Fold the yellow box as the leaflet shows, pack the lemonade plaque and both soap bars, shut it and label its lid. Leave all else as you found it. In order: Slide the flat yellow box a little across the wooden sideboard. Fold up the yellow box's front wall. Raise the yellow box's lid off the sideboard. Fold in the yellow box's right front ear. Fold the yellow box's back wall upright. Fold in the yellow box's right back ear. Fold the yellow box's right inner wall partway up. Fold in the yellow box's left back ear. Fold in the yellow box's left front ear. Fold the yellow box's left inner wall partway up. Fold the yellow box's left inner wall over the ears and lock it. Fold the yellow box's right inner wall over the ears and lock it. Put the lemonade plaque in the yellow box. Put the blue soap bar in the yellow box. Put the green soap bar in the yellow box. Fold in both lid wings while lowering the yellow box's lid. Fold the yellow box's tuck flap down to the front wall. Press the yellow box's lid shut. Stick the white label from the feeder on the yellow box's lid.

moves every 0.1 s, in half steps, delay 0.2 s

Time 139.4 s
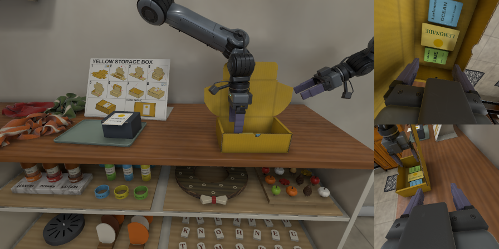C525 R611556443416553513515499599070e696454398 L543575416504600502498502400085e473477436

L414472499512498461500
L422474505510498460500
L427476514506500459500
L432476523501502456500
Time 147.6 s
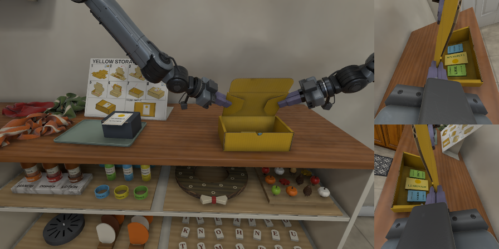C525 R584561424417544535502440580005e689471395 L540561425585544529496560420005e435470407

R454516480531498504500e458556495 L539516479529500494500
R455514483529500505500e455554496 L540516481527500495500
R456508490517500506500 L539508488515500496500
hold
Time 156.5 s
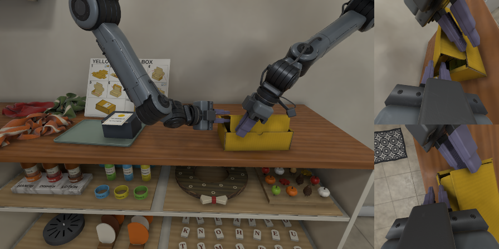C525 R544577398458590516509486599014e639486425 L535569416586523546497591459017e443486395

L476494486
hold
hold
hold
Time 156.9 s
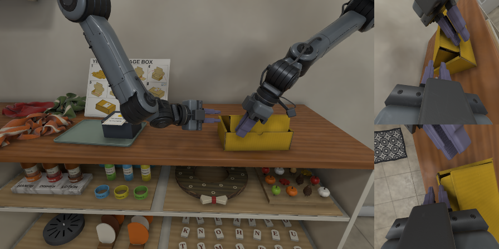C525 R544577398459590516509486599014e639486425 L529567413586523546497591459017e439483393

hold
hold
hold
R506498492495492487500 L496498505487496505500
R513486486494488475500 L491494509472492511500
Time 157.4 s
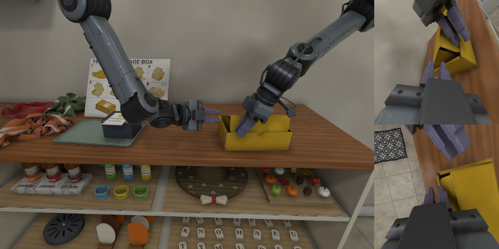C525 R544577398459590516509486599014e639486425 L529567413586523546497591459017e439483393

R520464490495490478500 L486492511467490513500
R530442497496492485500e516504490 L488494507465490512500
R541428506e526494497 L491494509465490512500e469456496
R541424517498498495500e528490502 L489492510465488512500e471458495
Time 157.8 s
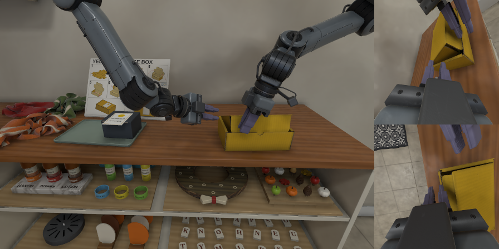C525 R548570396471595510499489599014e640489422 L526566414580541544493579439017e433474396

R537450540494498488500e509486513 L488492507465490512500
R531482566490498484500e492478525 L488492507468490511500
R526502576489498481500e485474531 L487492509468490511500
R524516567489498481500e482470533 L490492506465490512500
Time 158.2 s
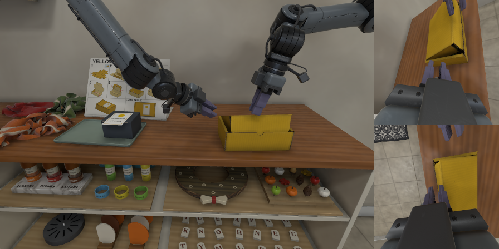C525 R556559402477597507497492600014e643487423 L524565416572557539493563422017e428467396

R512534535e489482519 L489492508465490512500
R503550508e497506496 L488492507466490511500
R502556490e501518483 L488492503466490511500
R502554490 L488490506465490512500
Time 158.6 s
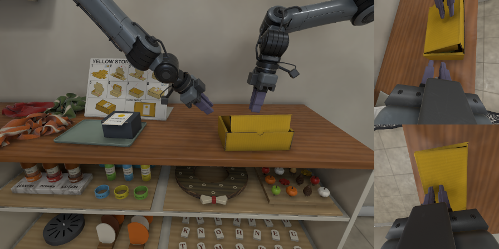C525 R559566413486599500496499600014e641482428 L522563418563573526495537407017e424458398

R503552493 L489490508467490513500
R503546495 L493492506467490513500
R500528496 L504496506469490519500
R500508500500500500500 L515500511475492526500
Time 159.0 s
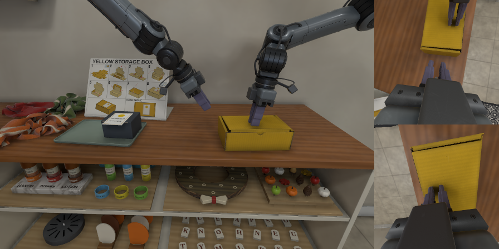C525 R560576411486599500496499600013e641485425 L519561419555583513500516401017e424454401

L528506516483494532500
L538512518492498536500
L544514519496500536500
L540512519497500534500
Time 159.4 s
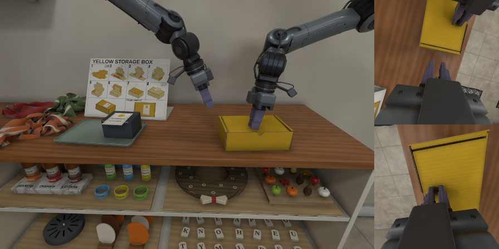C525 R560578411486599501496499600013e641486424 L524562422533595502504500400017e435459418

L524506514499500521500
hold
hold
R498504499
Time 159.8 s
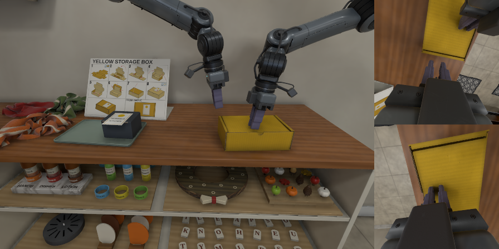C525 R560578411486599501496499600013e641486424 L530563425517598501504500400017e448464430

R498500499
R500474500
R507446503 L501500498
R536444517
R567460532499500502500
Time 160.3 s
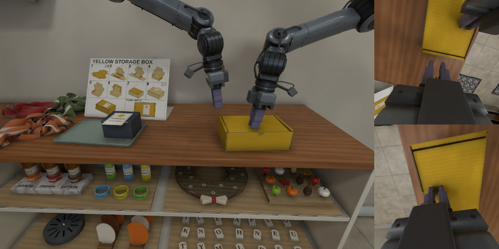C525 R560574411486599500496499600014e642485425 L530563425517599501504500400017e448464430

R585476540e589454500
R587484541499500502500
R584486542501500503500
R585486540501500503500
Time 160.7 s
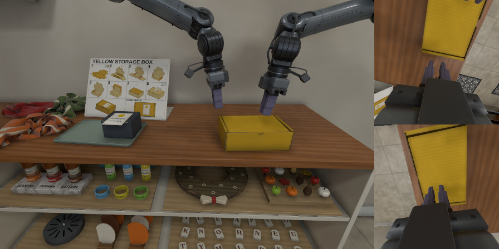C525 R575566418485599500496499600014e660476425 L530563425517598501504500400017e448464430

R575488538499500502500
R561490531499500502500
R534494516
hold
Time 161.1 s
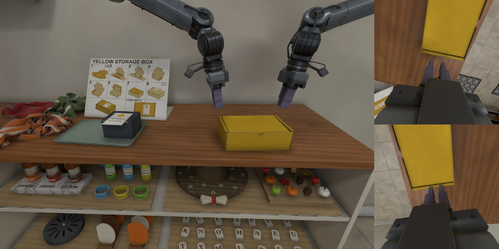C525 R592563426483599500496499600014e675468419 L530563425517598501504500400017e448464430

hold
hold
hold
hold
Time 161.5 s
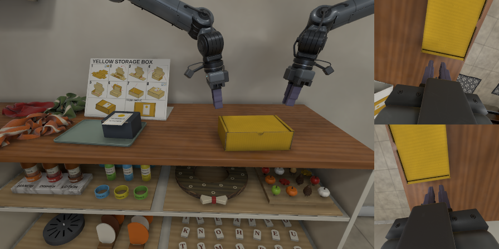C525 R595562428483599500496499600014e676467419 L530563425517598501504500400017e448464430

hold
B497501500
B487504500
B474508500
B462512500
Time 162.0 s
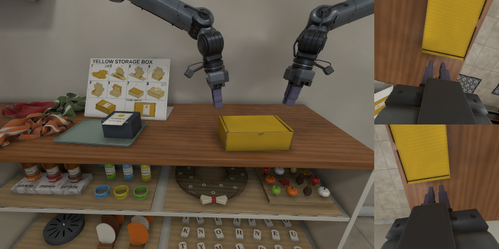C525 R595562427483599500496499600014e676467418 L530563425517598501504500400017e448464429

B452516501
B446518501
B443519500
B443518500
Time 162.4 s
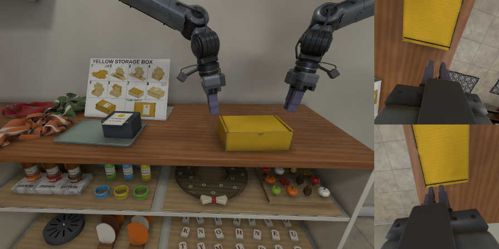C525 R588562409483599500496499600014e670467403 L523563407517598501504500400017e443464414

B447517500
B455514501
R500500504 B466511501
B478507500
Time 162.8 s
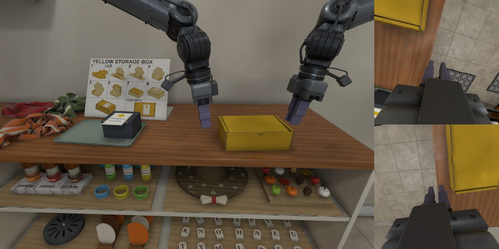C525 R578563382483599500496499600014e659467374 L513563380517599501504500400017e432464385

B490503500
hold
hold
hold
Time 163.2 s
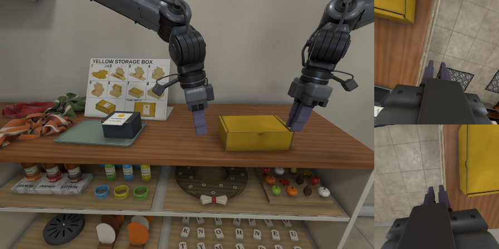C525 R576563377483599500496499600014e657467369 L511563374517598501504500400017e429464379

hold
hold
hold
L473496516506502501523
L443492535510502502500
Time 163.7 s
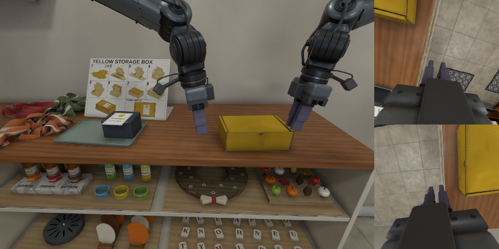C525 R576563378483599500496499600014e657467369 L511563375517598501504500400017e429464379

L412486554516504503500
L398484566521504503500
L387484570520504505500
L386482572522504506500e440446436
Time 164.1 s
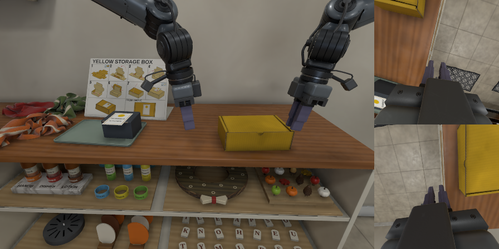C525 R576562378483599500496499600014e657467369 L500561382516598508502508400018e421458373

L389482571522504504500e449448436
L387484570522504504500e457454437
L388484568522506506500
L389482571522506506500
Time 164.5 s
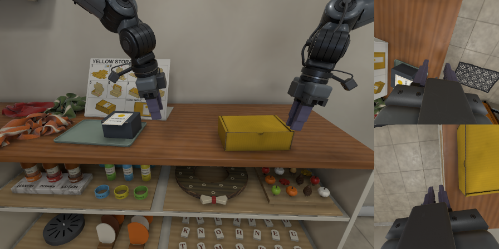C525 R576562377483599500496499600014e657467369 L472557400513596525499526403040e405444356

L389482571522504506500
L389486567522504506500
L395508550522504506500
L408534530521504508500
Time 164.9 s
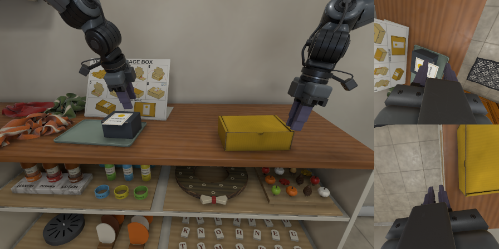C525 R576562377483599500496499600014e657467369 L448553415510591540493541409040e400439346

L446552501519502507500
L482558478514502504500
L500540478
L502514490502500501500
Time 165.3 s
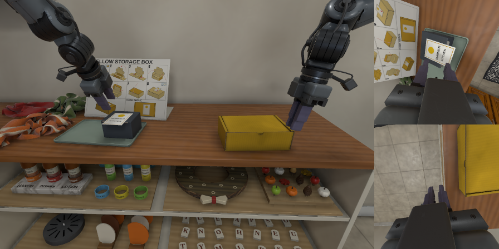C525 R576563377483599500496499600014e657467369 L431561420508585552489553416040e400443345

hold
hold
hold
L500500500
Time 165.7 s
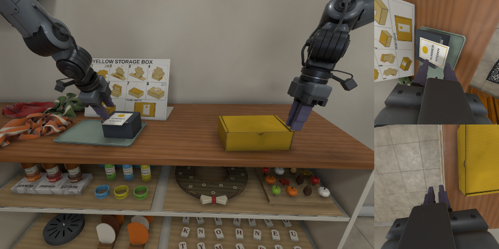C525 R576563377483599500496499600014e657467369 L432564418507584554488554417040e400443345

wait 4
L501500503
hold
hold
hold
L502530501
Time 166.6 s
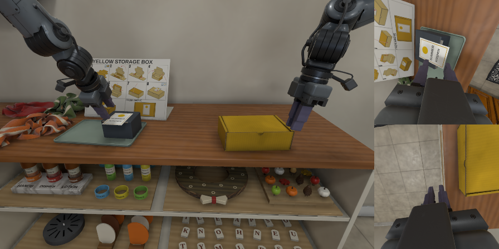C525 R576563377483599500496499600014e657467369 L432564418507584554488554417040e400444345

L505556503500498500500e520532538
L508556511e523536540
L506540520
L503518521
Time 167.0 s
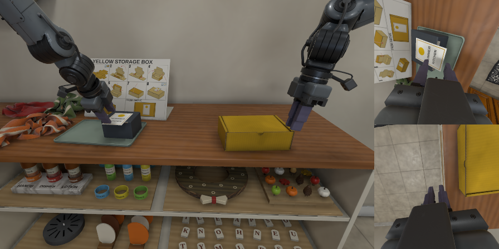C525 R576563377483599500496499600014e657467369 L433572419507584553489554417040e404449351

L503496521
L501480516
L501474507
L499482502
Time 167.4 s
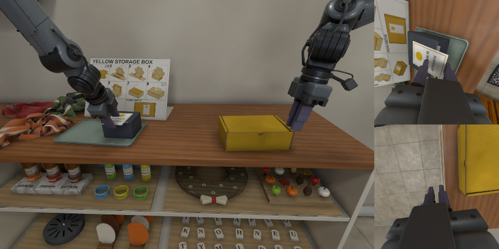C525 R576563377483599500496499600014e657467369 L434575423507584554489554417041e405451353

hold
hold
L502500501502500501460
hold
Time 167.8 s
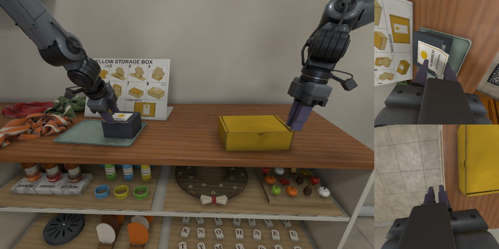C525 R576563377483599500496499600014e657467369 L433572424507584554489554417040e404449352

hold
hold
hold
hold
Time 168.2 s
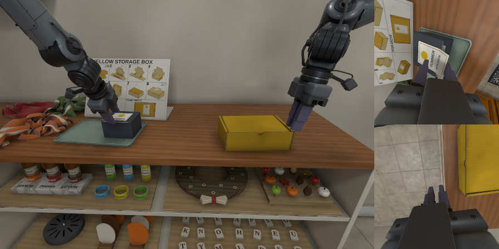C525 R576563377483599500496499600014e657467369 L434572424506584554489555417040e404449352

hold
hold
L500496500
L499474502
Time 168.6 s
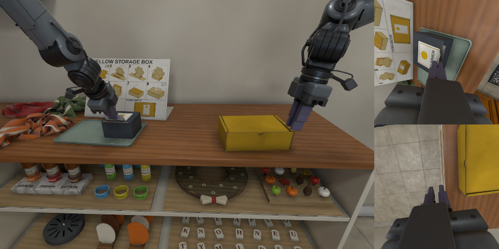C525 R576563377483599500496499600014e657467369 L434572424507584554489555417000e404449352

L500450504
L498430508
L501420512
L502424514
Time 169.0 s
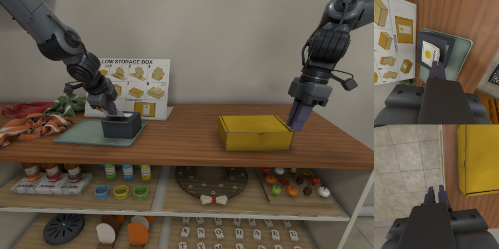C525 R576563377483599500496499600014e657467369 L434564424507584554489555417000e401444348

L501436512
L501464507
hold
hold
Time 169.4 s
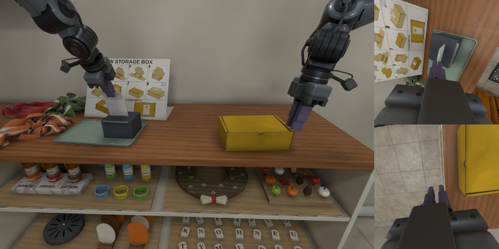C525 R576563377483599500496499600014e657467369 L434549427506584554489555417000e399438343

hold
R500500500500500500486 L528500498501498498500
L562500496503498499500
L596502495507498499500
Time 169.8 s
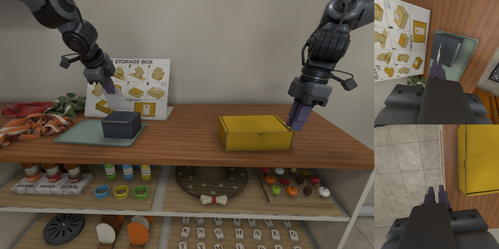C525 R576563377483599500496499600014e657467369 L434549427506584554489555417000e399438343

L614502492509496500500e518526546
L621502491509496500500
L622500494511496501500
L622504490509496500500
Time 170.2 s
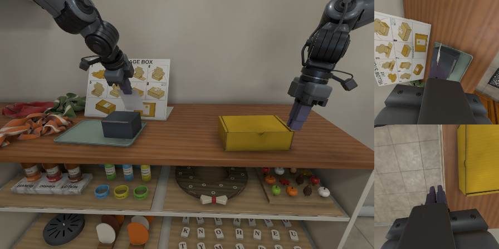C525 R576563377483599500496499600000e657467369 L456549425506581559491559420000e403444352

L624502490509496500500
L622500494509496500500e560556569
L623502492509496500500e570554571
L622502494509496500500e582556570
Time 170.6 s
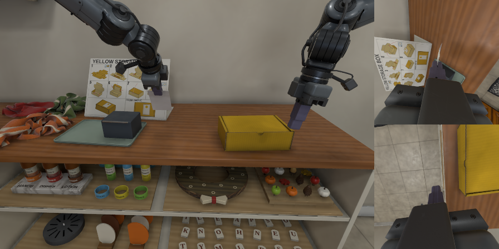C525 R576563377483599500496499600000e657467369 L483549423504576564494564424000e413456366

R500500504 L621502491509496500500e594552569
R506500525 L621502491509496500500e605546568
R513500553 L623502492509496500500
R521500581 L624500495509496500500
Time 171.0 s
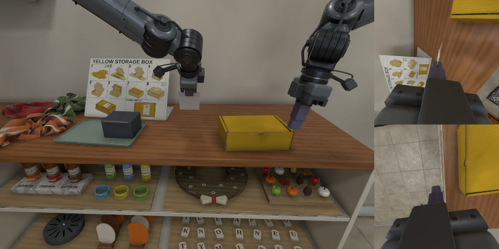C525 R576563378483599500495499600000e657467369 L510550421502572569496569428000e434467381

R525498601500502500500 L623500492510496498500
R524498607 L623502492510496498500
R525498610499502502500 L623502492509498500500
R526500608e476482533 L622502490509498500500
